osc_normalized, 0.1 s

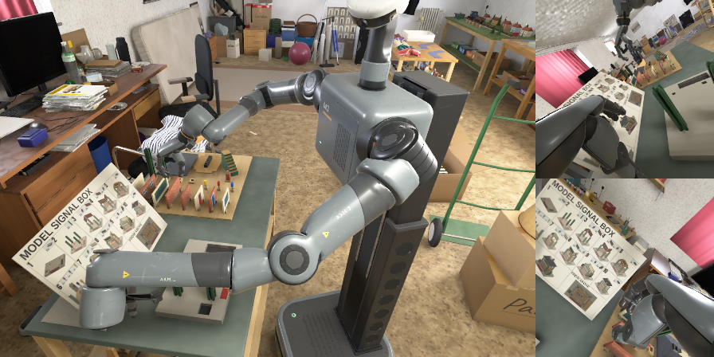R 573 -261 233, 1 -1 -100, 95 -30 1, 32, tips 17 22 124, 26 71 125, 6 71 125, -13 40 67. L 683 126 154, 3 -27 -96, -13 95 -27, 96, tips 17 13 122, 29 -106 123, 6 -107 125, -18 -107 121. Base. Camera 475 682 829, -20 -80 -57, -97 23 1

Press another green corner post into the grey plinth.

[0.029, -0.140, -0.014, 0.001, 0.000, -0.020, 0.34, 0.000, 0.000, 0.000, 0.000, 0.000, 0.000, 0.000, 0.000, 0.000, 0.000, 0.000, 0.000, 0.000, 0.000, 0.000, 0.000, 0.000, 0.000, -1.00, 0.000, 0.000, 0.000, 0.000, 0.000, 0.000, 0.000, 0.000, 0.000, 0.000, 0.000, 0.000, 0.000, 0.000, 0.000]
